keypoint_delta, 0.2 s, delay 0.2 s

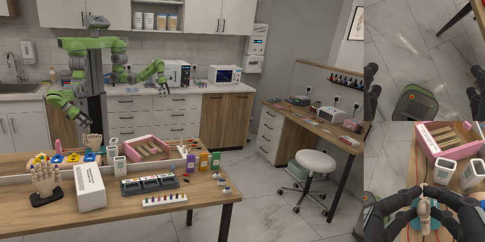R -558 628 1422, 66 72 21, 30 0 -95, 0, tips 19 -10 144, 18 6 143, -18 14 146, -18 -16 146. L -116 575 1991, 23 96 -14, -19 -10 -98, 126, tips 18 74 147, 18 -74 147, -18 -74 147, -18 74 147. Base. Camera 836, 2 38 93, 100 -5 0

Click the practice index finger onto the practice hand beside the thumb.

R501512500499500505502500496t500499500i500500500m500491497r500509497 L500500500 B500500500
